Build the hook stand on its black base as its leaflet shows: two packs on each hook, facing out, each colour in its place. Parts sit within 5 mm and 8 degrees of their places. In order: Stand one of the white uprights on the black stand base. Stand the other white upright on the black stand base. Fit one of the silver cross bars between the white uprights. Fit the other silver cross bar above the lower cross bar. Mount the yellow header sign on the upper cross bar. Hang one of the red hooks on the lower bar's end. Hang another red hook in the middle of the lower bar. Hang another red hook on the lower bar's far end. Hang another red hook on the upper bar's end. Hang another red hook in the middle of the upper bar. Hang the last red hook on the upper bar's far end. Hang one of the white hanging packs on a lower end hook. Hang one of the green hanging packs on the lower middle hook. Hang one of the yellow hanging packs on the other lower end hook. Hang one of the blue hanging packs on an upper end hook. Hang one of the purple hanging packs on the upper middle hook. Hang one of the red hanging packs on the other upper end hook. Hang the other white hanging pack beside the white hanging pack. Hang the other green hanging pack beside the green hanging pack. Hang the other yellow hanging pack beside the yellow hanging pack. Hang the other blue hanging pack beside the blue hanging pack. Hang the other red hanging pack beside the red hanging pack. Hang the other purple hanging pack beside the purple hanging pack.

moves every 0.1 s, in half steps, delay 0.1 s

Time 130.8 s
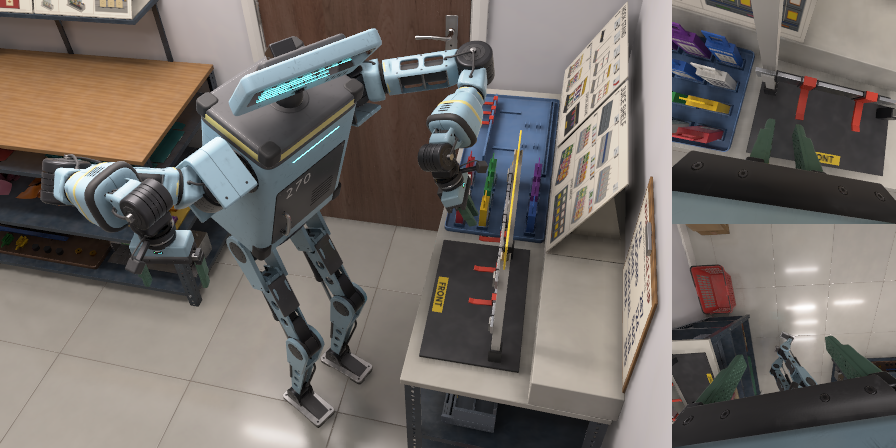C545 R392762476500600499401500511110e335728523 L558826570542590488472501404026e567757643

L556508590e492512619
L554512594e484518621
L554506594e473518616
L553508596
L551510597
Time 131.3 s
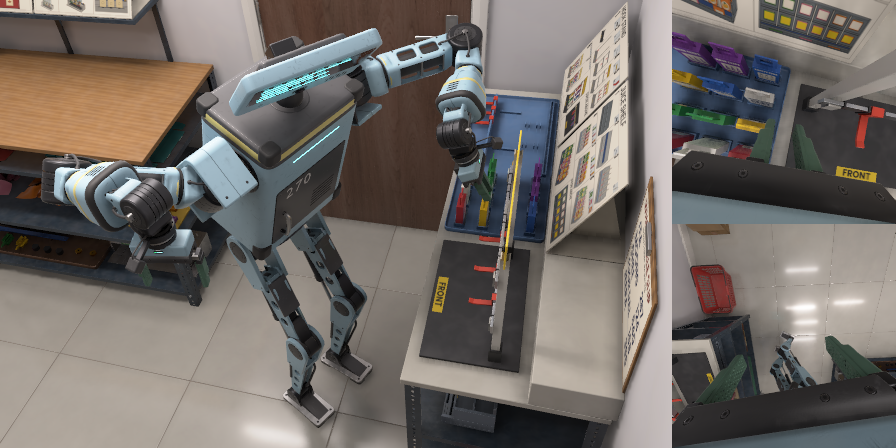C545 R392761476500600499401500511110e335728523 L572829594542590488472500404026e563761674

L549510598
L546510601502500499500
L543510600500500497500
L536510601
L527510605
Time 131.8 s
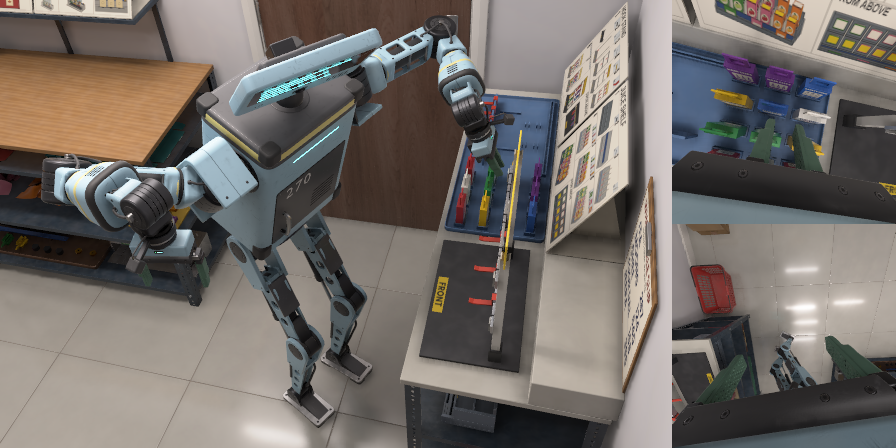C545 R392761476500600499401500511110e335728523 L583831618542590488471500404026e548769702

L515512606e408536575
L505514606499502498500e405540567
L500516606e401532558
L498518610e402522549
L497518608e408520537
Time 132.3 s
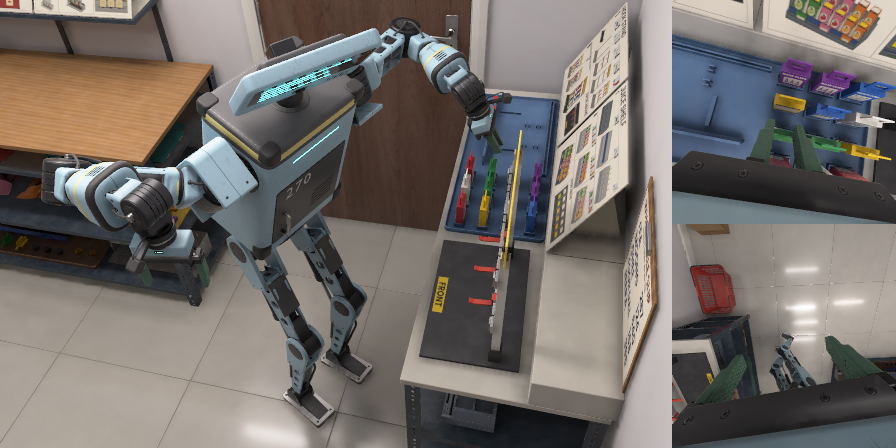C545 R392761476500600499401500511110e335728523 L587835649542589486470499405026e523778722

L495520606e411512532
L494520605e420506523
L494520608e425506517
L492522609e431504512
L494518605502500499500e437502510
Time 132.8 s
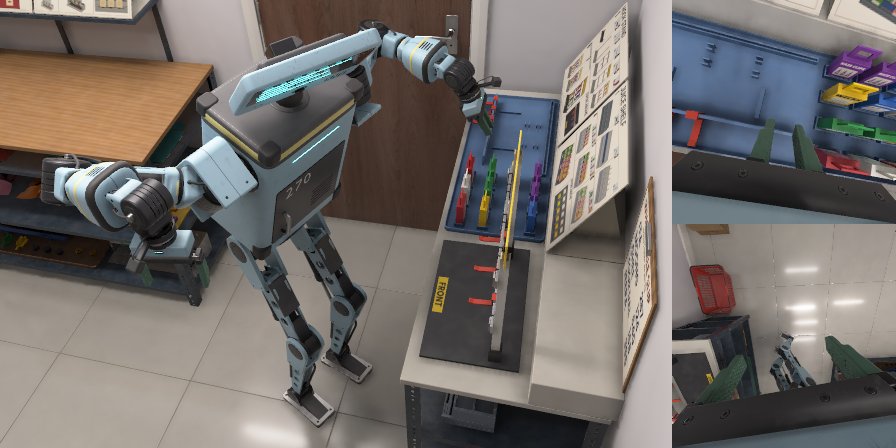C545 R392762476500600499401500511110e335728522 L586841678542589486470499405026e500782729

L493520606e449500506
L491520604e455498504
L495522602e464500502
L497524592e477508500
L506536571e496514498
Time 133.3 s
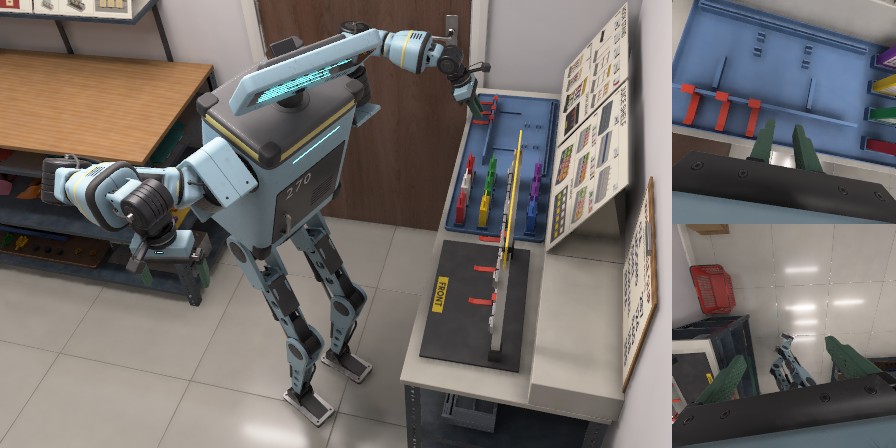C545 R392762476500600499401500511110e335728523 L583846706543589486470500405026e487782731

L514546545e515518496
L517544519
L515534504
L509520498
L504506499500500500500
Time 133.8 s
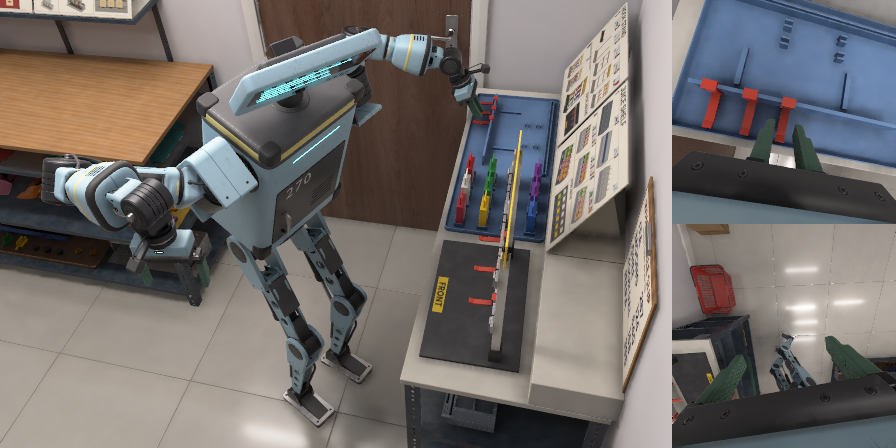C545 R392761476500600499401500511110e335728523 L586856717543589486470500405026e489786730

L500500500
hold
L500502500
L508518497501502502500
L517534492
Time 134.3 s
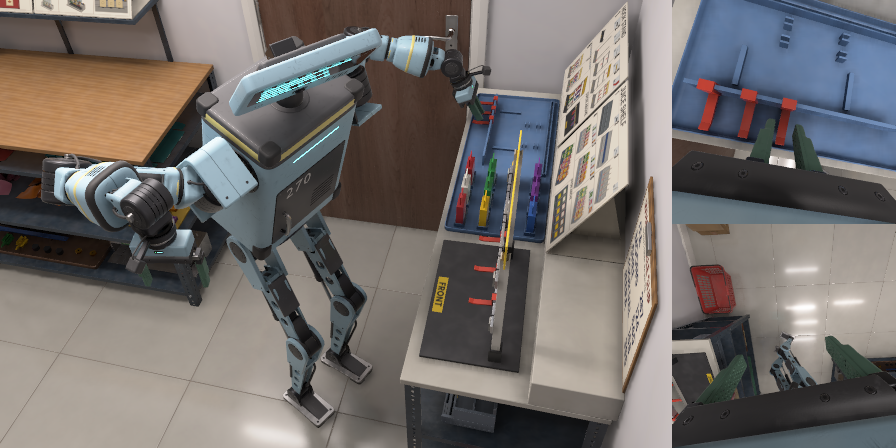C545 R392761476500600499401500511110e335728523 L587858717543589486470500405026e490786730

L518536491
L515532494e518516494
L509518498
hold
hold
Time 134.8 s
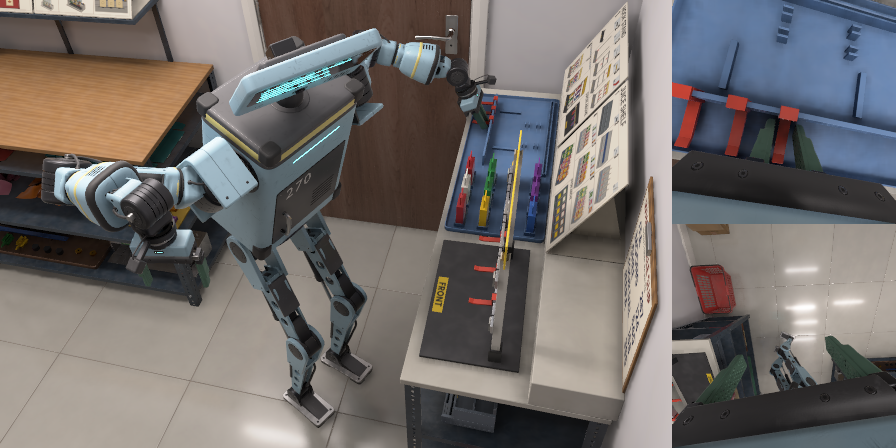C545 R392761476500600499401500511110e335728523 L591865715542590486469500405026e496789728

L500500500500500500474
L500500500
hold
hold
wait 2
L499472498
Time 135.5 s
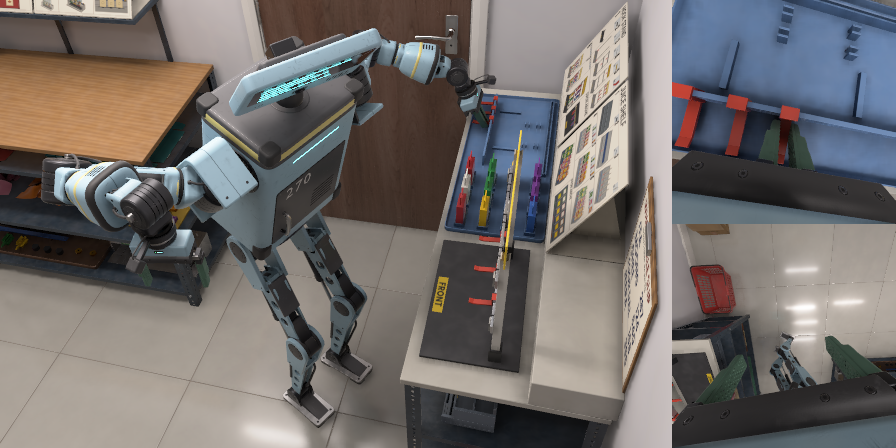C545 R392761476500600499401500511110e335728523 L590865715542590486469500405013e496789728

L499444496
L499430483e489480506
L501430464
L501442439
L502456413500500503500
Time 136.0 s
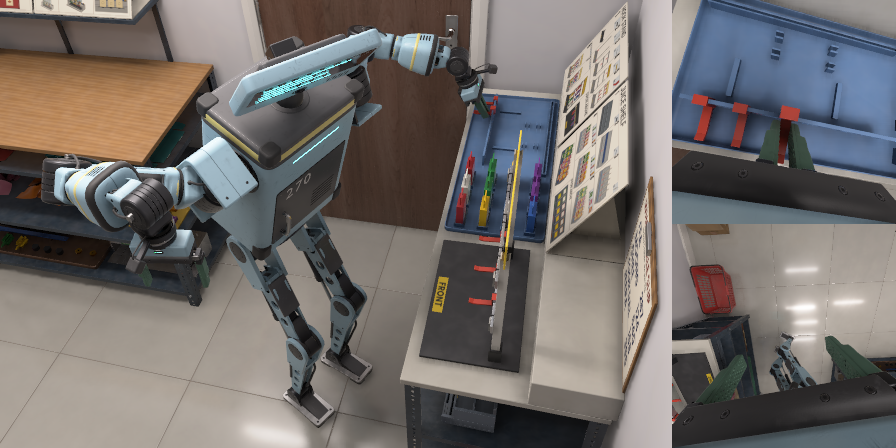C545 R392762476500600499401500511110e335728523 L590851712542589486469500405013e493784730

L504464399e530492497
L504468396
L503468395
L500468394
L497468394e556494485
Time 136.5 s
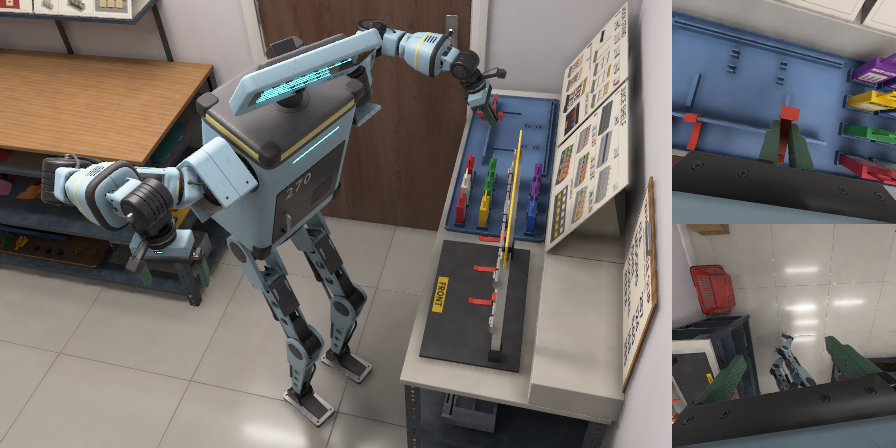C545 R392761476500600499401500511110e335728523 L591842689541590486469500405013e502781729

L496468395501500502500e563498480
L493468395
L491468396498500501500
L489466396498500501500
L484468396
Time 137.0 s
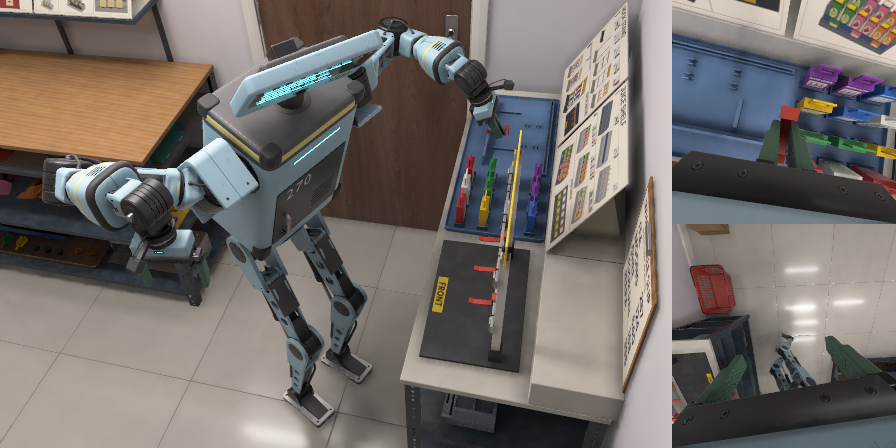C545 R392761476500600499401500511110e335729523 L590832658541590487470500405013e519778724

L480468395
L477468394
L473470398500500503500
L469470400
L465470401e573464424
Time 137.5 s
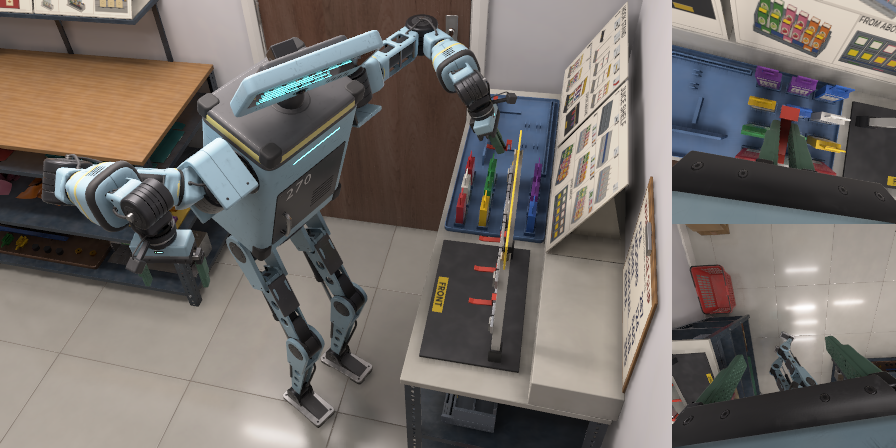C545 R392761476500600499401500511110e335729523 L585824630540591487470500405013e541771710

L461470399
L461468402
L456474403
L458470401498500501500e546460392
L458470401e538458391
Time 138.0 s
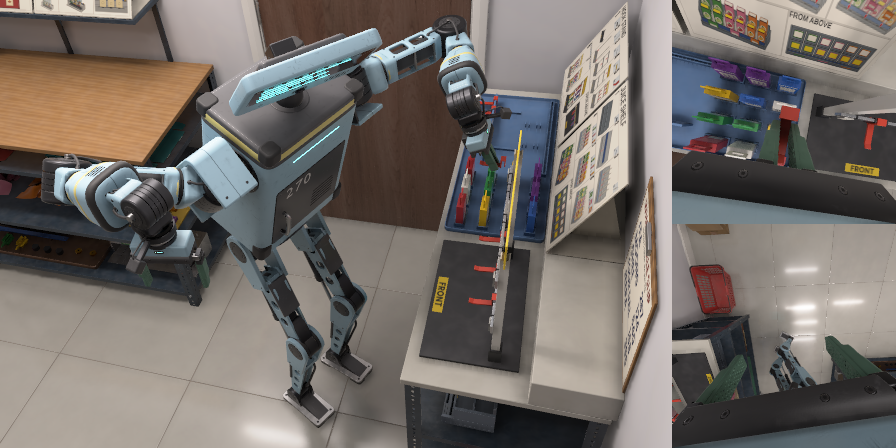C545 R392762476500600499401500511110e335728523 L576815603539591488470500405013e558762686

L458468401e528460388
L459470403e519466385
L459470403e510468387
L459472403e501472386
L458470401e493470388
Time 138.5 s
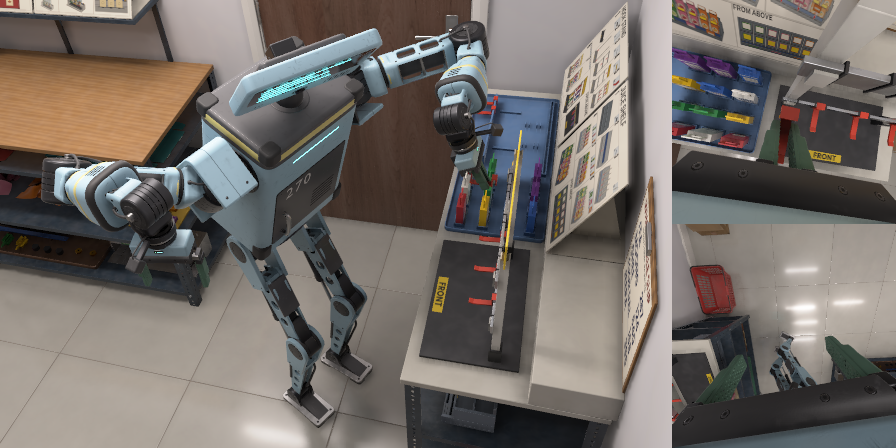C545 R392761476500600499401500511110e335728523 L565807577539591488471500404013e566752656

L458470401500498500500e485470391
L459470403
L459470403
L459472406
L460470405
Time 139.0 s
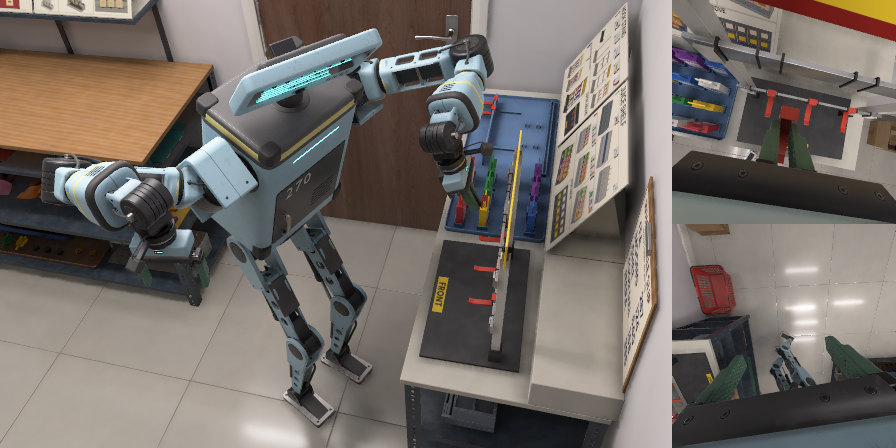C545 R392761476500600499401500511110e335728523 L555799550540591489472501404013e562745627

L459470403e451480409
L459470403
L464472407
L475478414
L500488424
